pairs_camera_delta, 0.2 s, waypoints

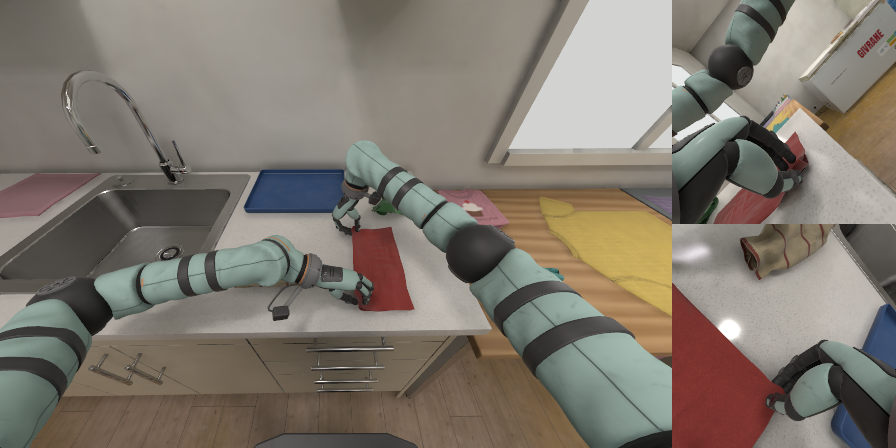R 48 16 620, 43 67 61, -90 31 29, 8, tips 13 30 104, 17 50 105, 3 50 105. L 48 158 467, 43 66 61, -90 32 30, 9, tips 13 -29 104, 18 -51 105, 4 -51 105. Base. Head 0 35. Camera 1365, 0 -73 -68

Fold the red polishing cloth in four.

R: position x=-3 y=-2 z=-2 rotation rx=-0.1 ry=-0.7 rz=+0.7 grip=+12 thumb thumb_x=-1 thumb_y=-6 thumb_z=+0 index index_x=+0 index_y=+4 index_z=+0 middle middle_x=+0 middle_y=+5 middle_z=+0 | L: position x=-4 y=-3 z=-2 rotation rx=+0.0 ry=+0.1 rz=-0.1 grip=+10 thumb thumb_x=-1 thumb_y=+5 thumb_z=+0 index index_x=+0 index_y=-5 index_z=+0 middle middle_x=+0 middle_y=-5 middle_z=+0 | base forward=+0 left=-1 turn_left=+0.0
